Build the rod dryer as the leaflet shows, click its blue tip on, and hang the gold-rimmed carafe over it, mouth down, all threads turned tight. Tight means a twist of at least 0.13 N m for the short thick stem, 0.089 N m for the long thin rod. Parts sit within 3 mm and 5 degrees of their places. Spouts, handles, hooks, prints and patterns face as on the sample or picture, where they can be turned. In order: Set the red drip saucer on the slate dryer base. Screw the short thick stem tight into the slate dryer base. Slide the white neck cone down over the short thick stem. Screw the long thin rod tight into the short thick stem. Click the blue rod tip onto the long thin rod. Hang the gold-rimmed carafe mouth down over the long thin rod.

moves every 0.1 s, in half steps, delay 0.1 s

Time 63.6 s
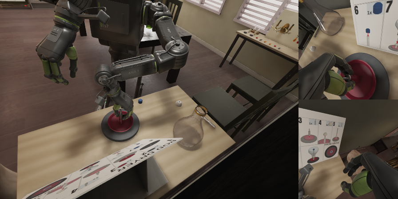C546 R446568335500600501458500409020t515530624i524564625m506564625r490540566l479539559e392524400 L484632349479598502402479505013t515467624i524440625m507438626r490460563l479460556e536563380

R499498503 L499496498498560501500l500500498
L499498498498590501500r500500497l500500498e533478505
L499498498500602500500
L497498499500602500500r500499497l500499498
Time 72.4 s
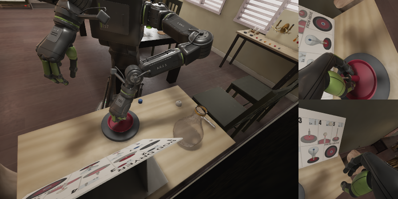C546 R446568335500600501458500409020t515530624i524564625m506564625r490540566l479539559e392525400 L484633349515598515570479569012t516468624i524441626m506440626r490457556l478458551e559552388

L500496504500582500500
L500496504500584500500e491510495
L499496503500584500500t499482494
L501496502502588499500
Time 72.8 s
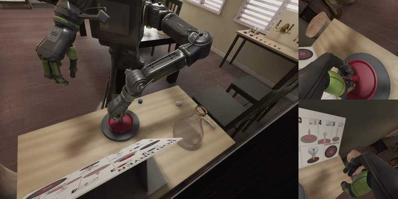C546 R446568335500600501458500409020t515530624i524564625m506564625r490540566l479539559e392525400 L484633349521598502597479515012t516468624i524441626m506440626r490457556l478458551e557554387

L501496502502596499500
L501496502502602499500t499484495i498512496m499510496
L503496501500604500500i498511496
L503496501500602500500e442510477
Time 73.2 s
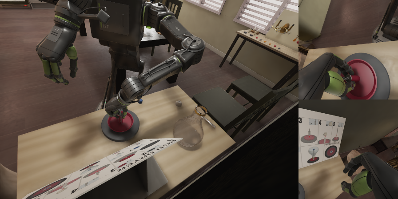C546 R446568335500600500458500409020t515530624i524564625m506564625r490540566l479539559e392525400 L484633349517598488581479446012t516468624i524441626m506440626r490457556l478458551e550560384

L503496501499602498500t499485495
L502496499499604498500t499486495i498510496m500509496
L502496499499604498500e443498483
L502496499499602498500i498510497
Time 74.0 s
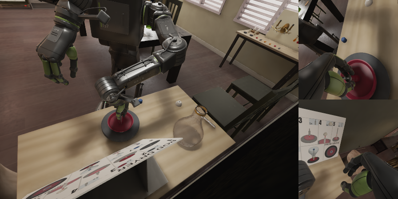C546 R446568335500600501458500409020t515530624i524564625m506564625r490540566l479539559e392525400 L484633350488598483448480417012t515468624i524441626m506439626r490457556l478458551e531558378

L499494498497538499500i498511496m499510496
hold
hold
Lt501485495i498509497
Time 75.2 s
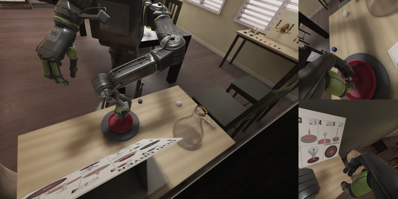C546 R446568335500600501458500409020t515530624i524564625m506564625r490540566l479539559e392525400 L485633349486598486434480427012t514468624i524442626m505440626r490457556l478458551e531557378

L496496502498498501500t501489497i498506498m500506497
L496494500498494501500t500497499i500502499m500502499
L496494500498486501500t500501500i500499500m500499500
L496496502498474501500t500504500i500497500m500497500
L496496502498442501500t500506500i500494500m500495500
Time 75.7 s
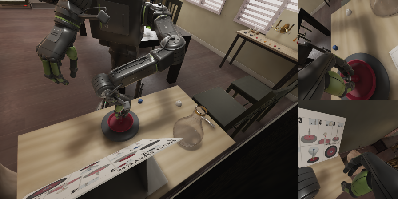C546 R446568335500600501458500409020t515530624i524564625m506564625r490540566l479539559e392525400 L484632349487598483442479421017t514470624i525439626m506437626r490457556l478458551e531558378

L494496502500410500500t501507500i500490499m500493499r500501502l500501501e515510504
L496498502500396500500t501503500i499491499m500495499r500502506l500502505
L499498503500394500500i499496499m501498499r500502504l500501504
L497498503500394500500i499501500m501500500r500502506l501501506e542506510
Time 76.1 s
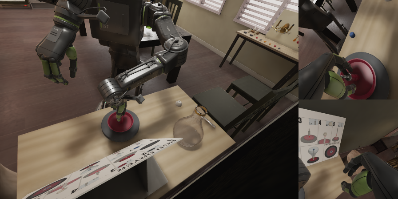C546 R446568335500600501458500409020t515530624i524564625m506564625r490540566l479539559e392525400 L484633349500598479499479402030t515475624i524430625m506431625r490458559l478460554e534560379

L496496502500394500500r500501505
L498496501500392500500l501501504
L498498501500392500500r500500502l500500502e557496521
L498498501500394500500r500500501
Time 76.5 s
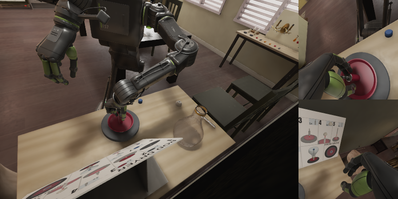C546 R446568335500600501458500409020t515530624i524564625m506564625r490540566l479539559e392525400 L484632349515598485570479432028t515475624i524432625m507431625r490460565l479461559e545561382

L498498501500394500500r500500501
L498498501501400502500e540478518
L498498501501404502500
L498496501500410500500
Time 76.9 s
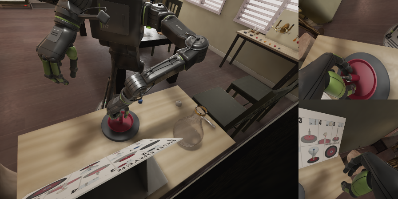C546 R446568335500600501458500409020t515530624i524564625m506564625r490540566l479539559e392525400 L484633349521598500598479499028t515475624i524432625m507431625r490460566l478461559e555557386

L499498503500414500500
L501498502500416500500
Re502500499 L500498500500416500500e503500503
L500498500500414500500
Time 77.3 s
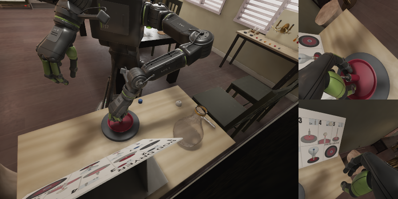C546 R446568335500600501458500409020t515530624i524564625m506564625r490540566l479539559e392525400 L484632349516598513574479564028t515475624i524432625m507431625r490460566l478461559e559553389

L501498502500410500500
L501498502500402500500
L500498500500398500500e469510483
L500498500500394500500
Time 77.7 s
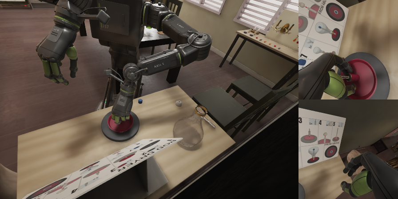C546 R446568335500600501458500409020t515530624i524564625m506564625r490540566l479539559e392525400 L485633349503598521515479597028t515475624i524432625m507431625r490460566l478461559e556555387

L501496502502392499500
L502498504502392499500e447516477
L502498504501392497500
L499498503499394498500
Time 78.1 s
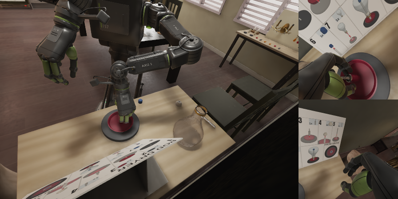C546 R446568335500600501458500409020t515530624i524564625m506564625r490540566l479539559e392525400 L485632349487598517440479578028t515475624i524432625m507431625r490460566l478461559e546559382

L498498505500394500500e448522485
L500498504500392500500
L500498504500410500500t500490500i500510500m500511500
L500498504500442500500t501495499i500502499m500502499
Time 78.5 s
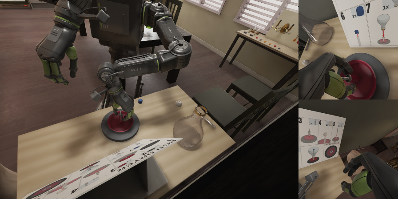C546 R446568335500600501458500409020t515530624i524564625m506564625r490540566l479539559e392525400 L484632349479598503404479516024t515473624i524434626m507434626r490460566l478461559e538564380

L499498503500472500500t500497500i500504500m500504500
Li500501500m500502500
L501498502500502500500t501492498i499506499m499506499r500500499l501500499
Lt502484495i499509497m499509496r500500497l501500497
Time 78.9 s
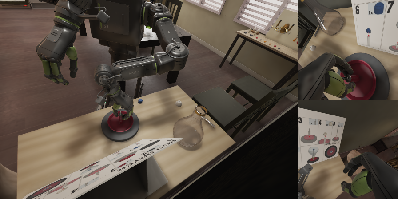C546 R446568335500600501458500409020t515530624i524564625m506564625r490540566l479539559e392525400 L484632349479598501402479504016t515469624i524438625m506438626r490460566l479461559e537565380

Lt501486496i499507498m499507497
Lr500500497l501500497
L499496503r500500497l501500498
L499496503500524500500l500500498e504488498
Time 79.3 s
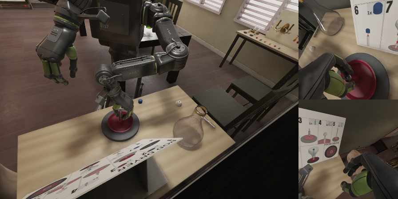C546 R446568335500600501458500409020t515530624i524564625m506564625r490540566l479539559e392525400 L484632349479598501402479505014t515468624i524440625m506439625r490460562l479461556e537565380

L498498501500564500500r500500497l500500498
L500498500500592500500
L498498501500602500500r500499497l500499498e538474508
L498498501500602500500t500486496i499506498m500507497l500499498
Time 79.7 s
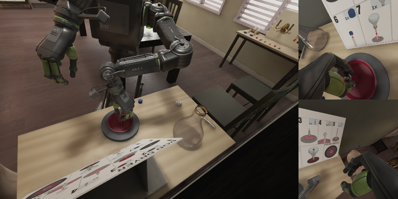C546 R446568335500600500458500409020t515530624i524564625m506564625r490540566l479539559e392525400 L484632349483598513422479559013t516468624i524440625m505439625r490460559l479460553e542560381

L498498501500602500500t499485495i499507498
L499498503500602500500t500483494i499508497m500508496r499499498l500499499
L497498503500604500500t500481493i499509497m500509496l500499499e550480520
L497498503501604502500t499482493i498509497r500499499
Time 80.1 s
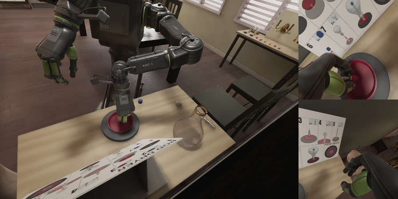C546 R446568335500600501458500409020t515530624i524564625m506564625r490540566l479539559e392525400 L484632349498598521485479597013t516467624i524440625m506439625r490459557l478459552e552556385

L497496503501602502500r500498499l500499499
L497496503499600503500e529490516
L497498503499594503500e520482511
L497498503501588502500e505480502
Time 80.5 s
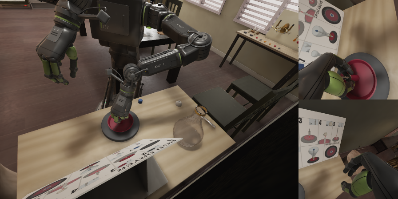C546 R446568335500600500458500409020t515530624i524564625m506564625r490540566l479539559e392525400 L484632349512598517555479581013t516467623i523439625m506438625r490457556l478458551e559553388

L497496503500586500500
L499496503500584500500
L499496503500582500500
L499496503500584500500
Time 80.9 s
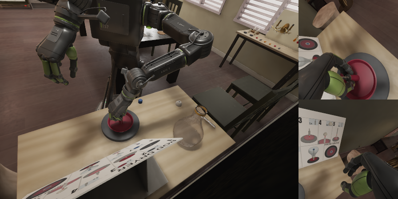C546 R446568335500600501458500409020t515530624i524564625m506564625r490540566l479539559e392525400 L484633349520598507592479533013t516467623i523439625m505438625r490457556l478458551e559553388

L499496503500588500500
L499496503500596500500t499483494
L499496503500602500500
L499496503500602500500
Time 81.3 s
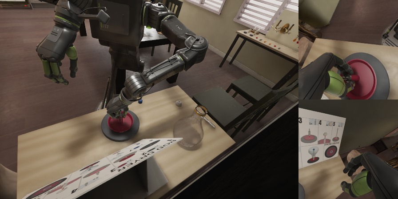C546 R446568335500600500458500409020t515530624i524564625m506564625r490540566l479539559e392525400 L484633349519598492592479466013t515467623i523439625m505438625r490457556l478458551e553559385

L499494503500602500500e441508475
L501494502499604498500
L501496502499604498500
L501496502499604498500e439500480
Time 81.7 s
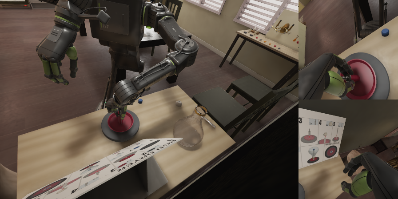C546 R446568335500600501458500409020t515530624i524564625m506564625r490540566l479539559e392525400 L484633349508598481542479412013t515467623i523439625m506438625r490457556l478458551e542561381

L501494502499604498500
L501494502499604498500t498483494e451490486
L500496500499602498500
L500496500499602498500
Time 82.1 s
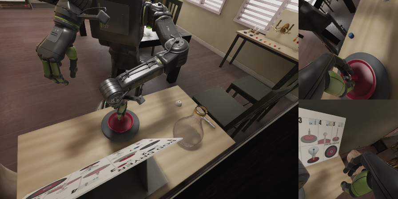C546 R446568335500600501458500409020t515530624i524564625m506564625r490540566l479539559e392525400 L484633349492598481469479407013t515467623i523439625m505438625r490457556l478458551e533559379

L500494500499588498500e475486493
L501494502499548498500
hold
L499496503499502498500
